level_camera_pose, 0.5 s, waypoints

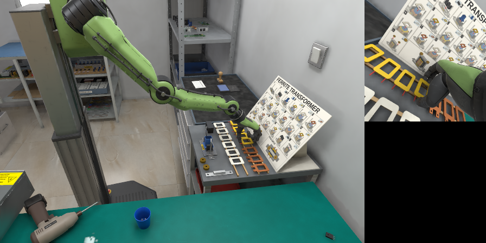R 295 641 835, 3 100 -6, 99 -2 13, 47, tips 15 15 125, 24 77 125, 7 77 125, -10 38 61. Base. Camera 1519, 0 54 84, 100 1 0
R574660459503600494599498513047t500500500i500500500m500500500r500500500 B500500500

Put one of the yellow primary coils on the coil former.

R529646453503600494599498513032t501512499i499494500m500494499
